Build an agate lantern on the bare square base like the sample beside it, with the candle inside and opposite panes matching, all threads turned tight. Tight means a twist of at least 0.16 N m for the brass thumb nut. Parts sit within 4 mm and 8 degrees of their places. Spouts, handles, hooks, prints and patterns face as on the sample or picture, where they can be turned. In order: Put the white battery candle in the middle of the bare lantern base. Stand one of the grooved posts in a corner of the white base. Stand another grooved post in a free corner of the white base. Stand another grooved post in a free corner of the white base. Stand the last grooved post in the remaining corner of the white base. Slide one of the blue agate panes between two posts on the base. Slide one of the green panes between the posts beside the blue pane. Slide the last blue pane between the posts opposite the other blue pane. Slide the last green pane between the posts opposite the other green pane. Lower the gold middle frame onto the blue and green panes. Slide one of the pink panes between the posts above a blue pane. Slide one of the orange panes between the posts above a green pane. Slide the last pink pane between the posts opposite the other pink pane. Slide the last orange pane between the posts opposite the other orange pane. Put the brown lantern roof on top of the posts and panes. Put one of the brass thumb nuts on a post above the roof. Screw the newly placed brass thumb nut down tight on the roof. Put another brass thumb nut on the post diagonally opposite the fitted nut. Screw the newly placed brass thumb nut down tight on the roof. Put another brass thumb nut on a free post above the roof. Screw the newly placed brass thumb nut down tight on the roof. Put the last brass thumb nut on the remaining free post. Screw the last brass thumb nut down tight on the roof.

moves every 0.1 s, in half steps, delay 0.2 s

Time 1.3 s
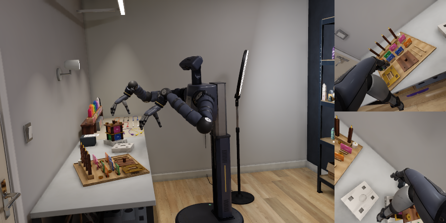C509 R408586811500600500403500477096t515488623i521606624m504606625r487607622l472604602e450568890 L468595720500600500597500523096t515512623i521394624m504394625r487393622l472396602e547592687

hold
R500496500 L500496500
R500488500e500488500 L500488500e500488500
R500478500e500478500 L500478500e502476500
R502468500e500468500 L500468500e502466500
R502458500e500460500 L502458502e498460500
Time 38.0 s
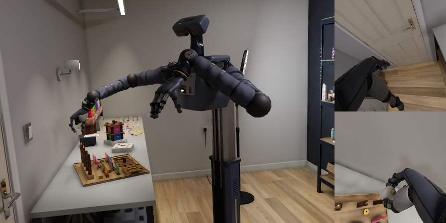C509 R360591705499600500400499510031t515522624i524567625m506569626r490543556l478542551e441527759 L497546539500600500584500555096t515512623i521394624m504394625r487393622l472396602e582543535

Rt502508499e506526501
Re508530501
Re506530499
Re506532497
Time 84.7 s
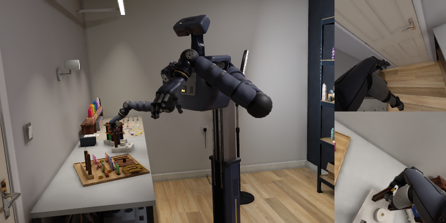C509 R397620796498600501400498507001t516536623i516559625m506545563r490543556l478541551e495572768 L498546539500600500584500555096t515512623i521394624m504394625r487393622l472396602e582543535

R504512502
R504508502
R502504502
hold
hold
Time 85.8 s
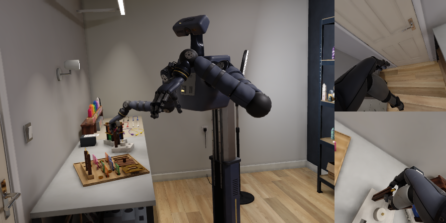C509 R397619796499600500400499507005t515533624i516561626m506545563r490543556l478541551e495572768 L497546539500600500584500555096t515512623i521394624m504394625r487393622l472396602e581543535

Rt500493500i499506499m500499505r500500503l500500503
Ri500507499m500499504r500499504l500499503
Rt500496501i500504500m500499508r500498507l501498506
Rr500499504l500499504
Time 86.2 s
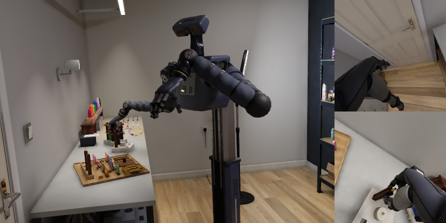C509 R397620796500600500400499507013t515527624i515567625m506544566r490542558l478541553e495572768 L497545540500600500584500555096t515512623i521394624m504394625r487393622l472396602e581543535

Rm500500506r500500504l500500503
Rm500501503r500500502l500500503
Rm500500502r500500502l500500502
Rm500500502r500500502
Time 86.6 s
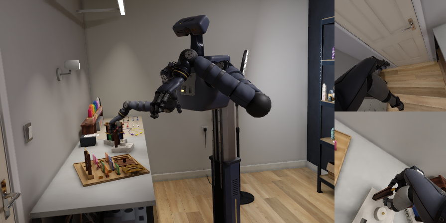C509 R397620796499600500400499507015t515526625i515569626m506543573r490541564l478540558e495572768 L497545539500600500584500555096t515512623i521394624m504394625r487393622l472396602e581543535

Rr500500502l501500501
R500496500t500498500i500501500
R500482500r500499501
R500464500
R500444500
R499430494
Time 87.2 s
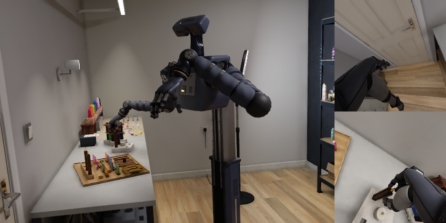C509 R397617796499600500400499507017t515524625i515569626m506543574r490541566l479540559e496571769 L497546539500600500584500555096t515512623i521394624m504394625r487393622l472396602e581543535

R494434465500498500500
R488448432500496500500
R481470409500492500500
R479490397500490498500
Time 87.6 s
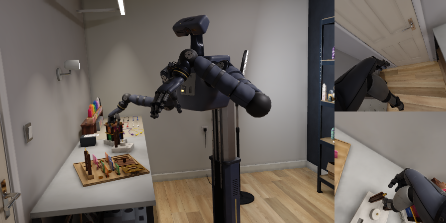C509 R396604791499600500400499506017t515524625i515570626m506543574r490540566l479540559e496568771 L497545540500600500584500555096t515512623i521394624m504394625r487393622l472396602e581543535

R477500392498488498500
R478502390498484500500
R479502393500484500500
R479502393500484500500e473502493
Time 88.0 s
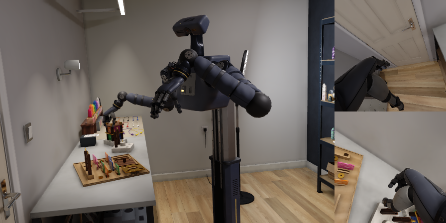C509 R392601768500600500400500498017t515524625i515570626m506543574r490540566l479540559e493570769 L497546539500600500584500555096t515512623i521394624m504394625r487393622l472396602e581543535

R479502393498484500500
R479502393498484500500
R478502390498484500500
R477502392500484500500
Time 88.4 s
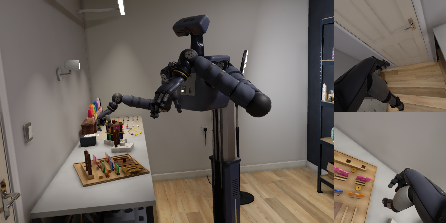C509 R387602745500600501401500485017t515524625i515570626m506543574r490540566l479540559e485571766 L497545540500600500584500555096t515512623i521394624m504394625r487393622l472396602e582543535

R479502393500484500500
R479502393498486502500
R479502393498486502500
R479502393500484500500
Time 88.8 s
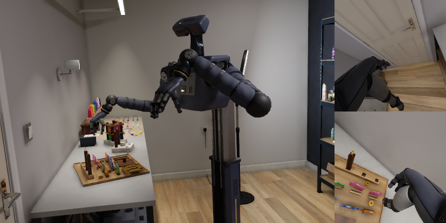C509 R382602721500600501404500473017t515524625i515570626m506543574r490540566l479540559e474572761 L497546540500600500584500555096t515512623i521394624m504394625r487393622l472396602e582543535

R479504393500486500500
R479504395498488500500
R482508407498492500500
R485514424500496500500
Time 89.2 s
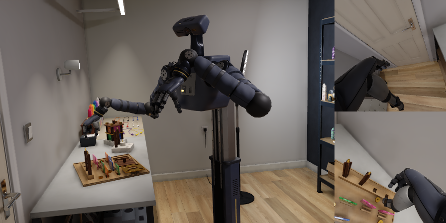C509 R378603697500600501407500463017t515524625i515570626m506543574r490540566l479540559e462574749 L497546540500600500584500555096t515512623i521394624m504394625r487393622l472396602e582543535

R492520449
R495522473498498502500
R499514490
hold
